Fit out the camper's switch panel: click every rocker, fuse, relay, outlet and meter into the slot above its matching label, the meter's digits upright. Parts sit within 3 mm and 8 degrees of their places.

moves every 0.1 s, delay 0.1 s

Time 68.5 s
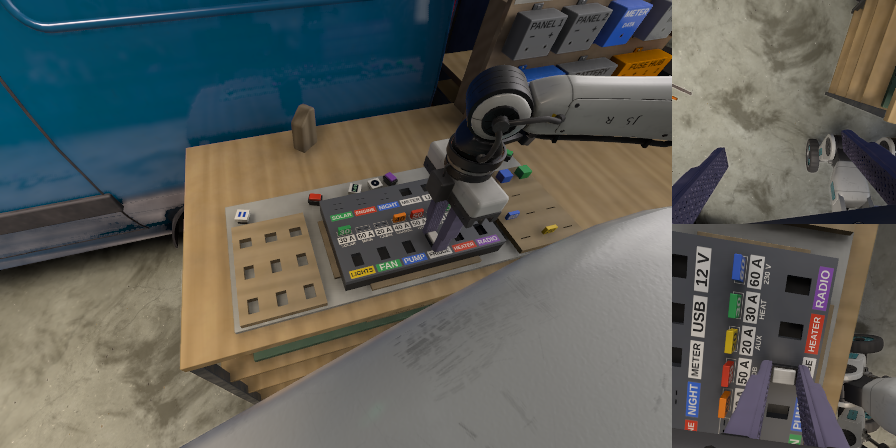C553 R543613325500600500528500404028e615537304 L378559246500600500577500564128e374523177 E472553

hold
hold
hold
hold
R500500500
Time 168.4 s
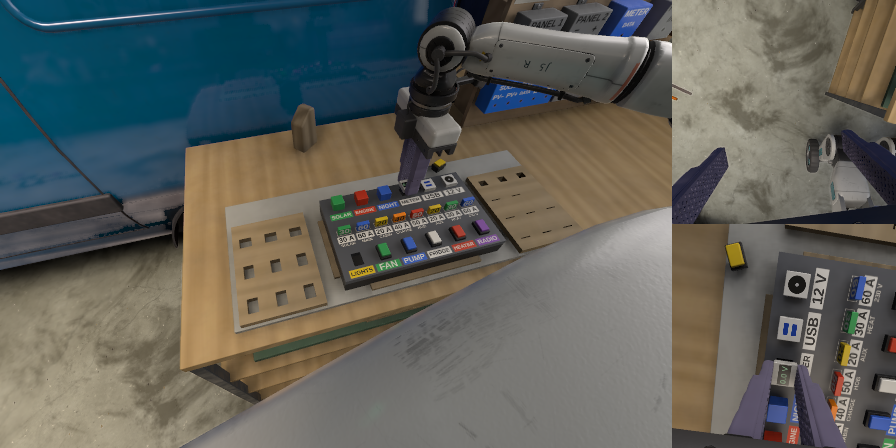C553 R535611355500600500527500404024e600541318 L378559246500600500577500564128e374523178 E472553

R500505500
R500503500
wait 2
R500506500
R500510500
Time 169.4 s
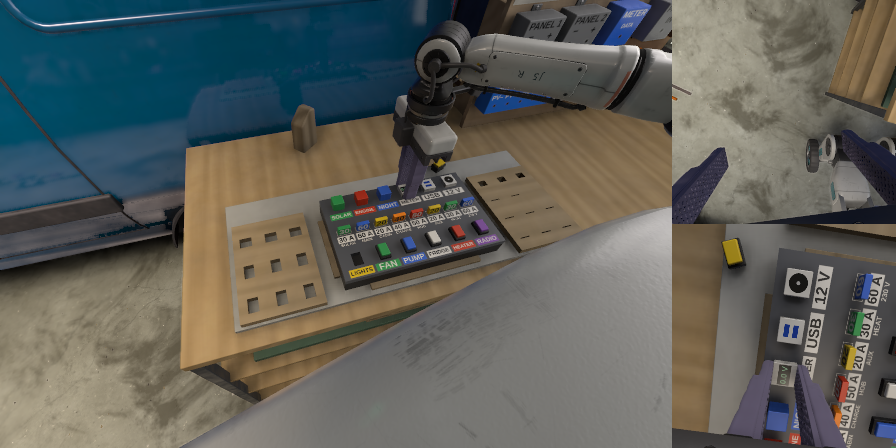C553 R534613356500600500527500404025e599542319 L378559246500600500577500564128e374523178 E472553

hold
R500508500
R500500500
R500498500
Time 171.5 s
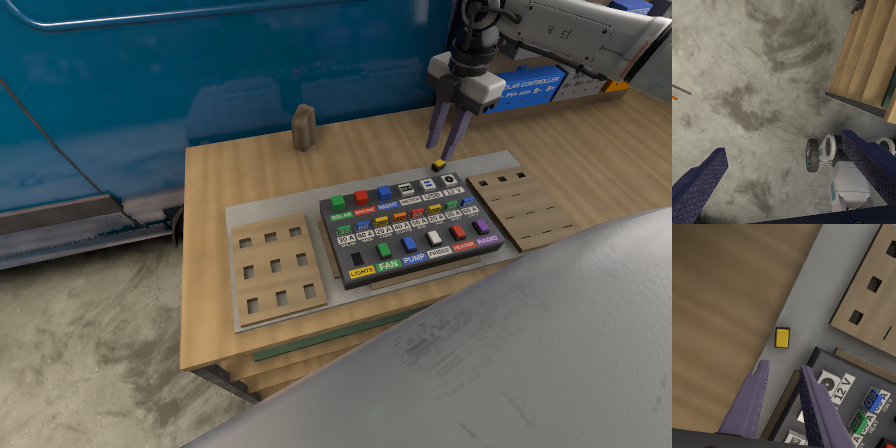C553 R557607380499600499559500419033e600540318 L378559246500600500577500564128e374523178 E472553

R507520508
R501513502501499499500
hold
hold
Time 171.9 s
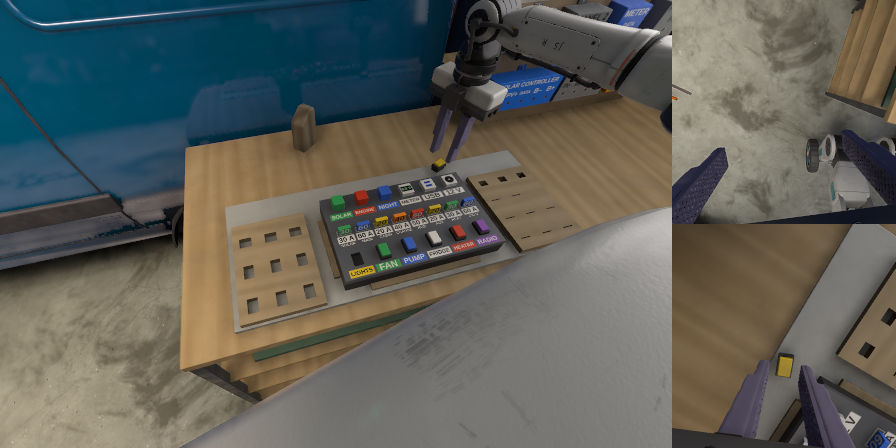C553 R558612382500600500561500421033e599541319 L378559246500600500577500564128e374523178 E472553

R500501500
R500502500
R500510499500501500500
R500518499
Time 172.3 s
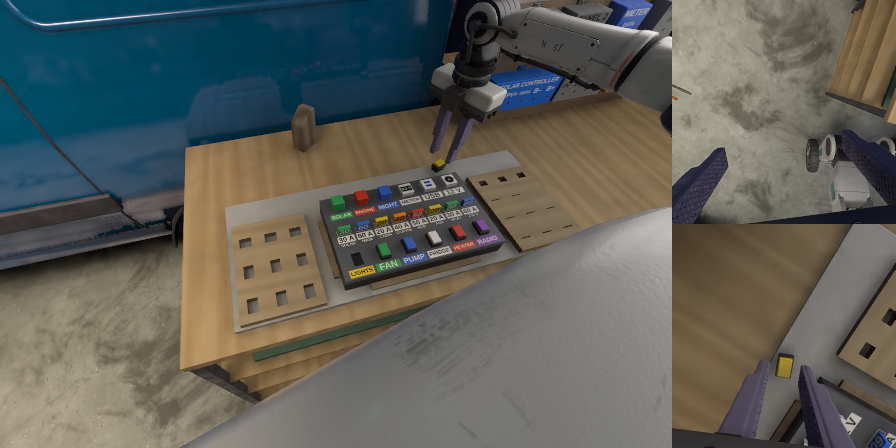C553 R559614382500600500561500421033e599542318 L378559246500600500577500564128e374523178 E472553

R500517500e499501500
R500511500
R500505500
hold
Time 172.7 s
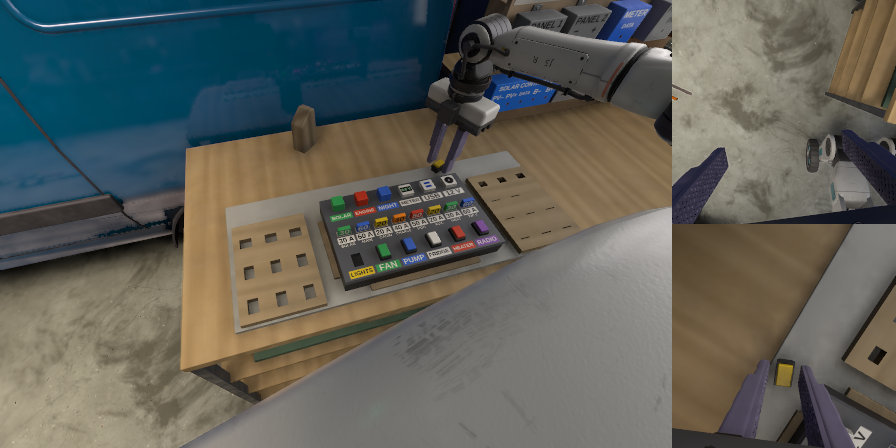C553 R559620382500600500561500421033e598543319 L378560246500600500577500564128e374523178 E472553

hold
R500499500500500500466
hold
hold
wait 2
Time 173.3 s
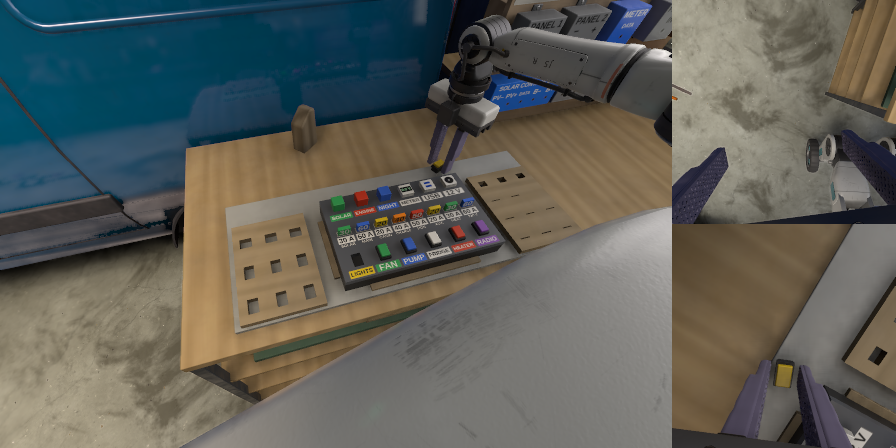C553 R559620382500600500561500421019e598543319 L378560246500600500577500564128e374523177 E472553

hold
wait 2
R499486498500499500500
R496472494500497500500
R487468484500492500500
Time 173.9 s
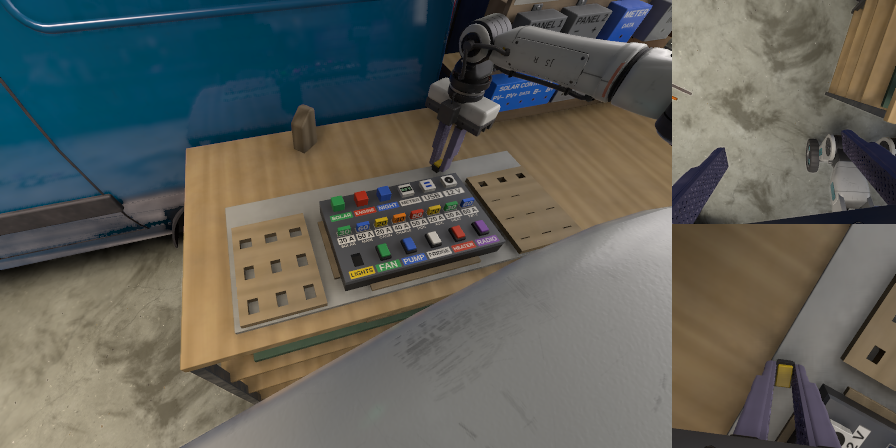C553 R558616381500600500562500421019e600541318 L378560246500600500577500564128e374523177 E472554

R479472473499486500500
R475480467499483500500
R473489465499482500500
R473496464499482500500
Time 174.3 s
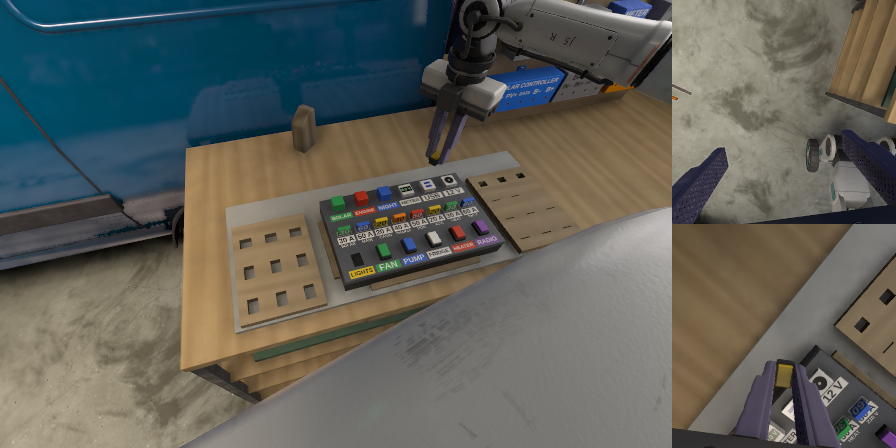C553 R549605369500600501577500437019e603539316 L378560246500600500577500564128e374523178 E472553

R473500464499481500500
R473501464499481500500
R473500465499482500500
R473500465499482501500
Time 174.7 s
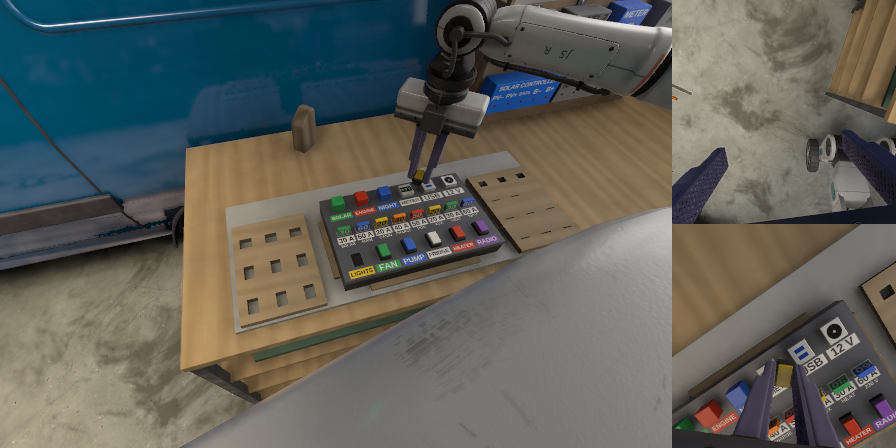C553 R537605353501600500592500461019e602539317 L378560246500600500577500564128e374523178 E472553

R473500465499482501500
R472500465500481500500e488500509
R473500465500481500500e486499510
R473500464499482500500
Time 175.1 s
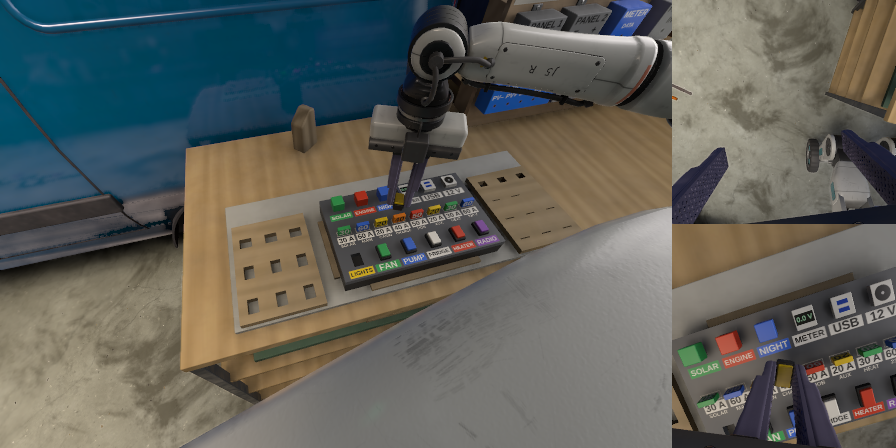C553 R524604337500600501599500489019e597540320 L378559246500600500577500564128e374523178 E472553

R473501464499482500500
R473502465499482500500
R475504468499483500500
R482508476499487501500
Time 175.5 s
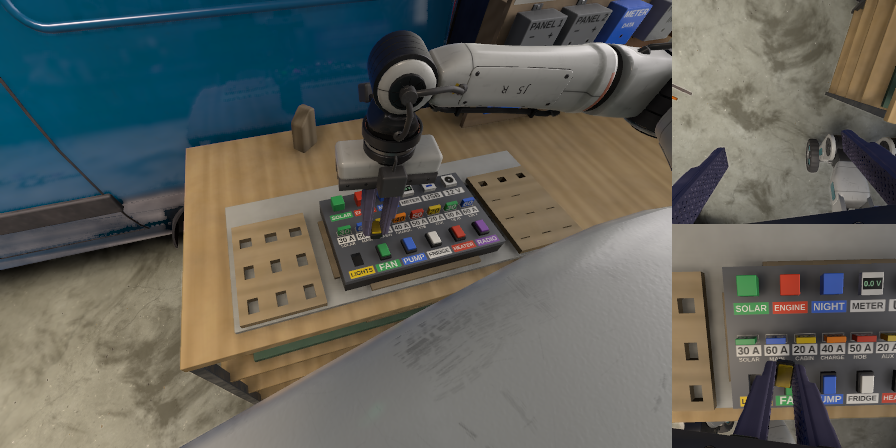C553 R513605321501600500598499517019e586542326 L378559246500600500577500564128e374523178 E472553

R489511485500492501500
R495508493
hold
R499500500
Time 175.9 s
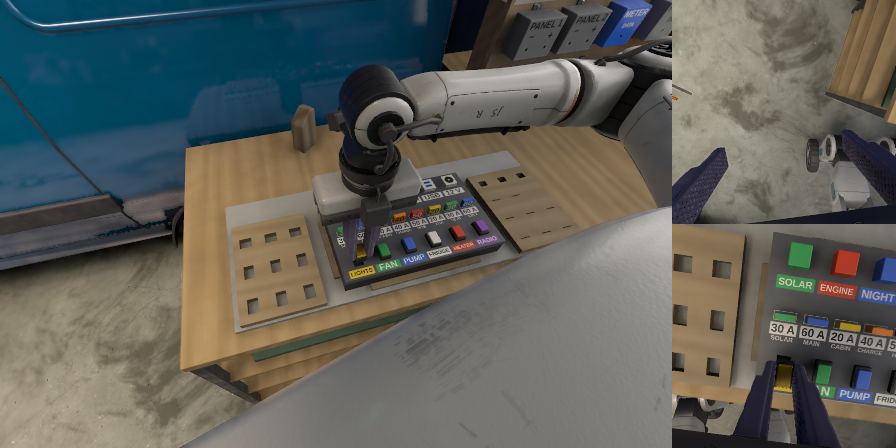C553 R508609315500600500596500527019e583544327 L378559246500600500577500564128e374523178 E472553

hold
hold
R500503501
R500506501
R500508501
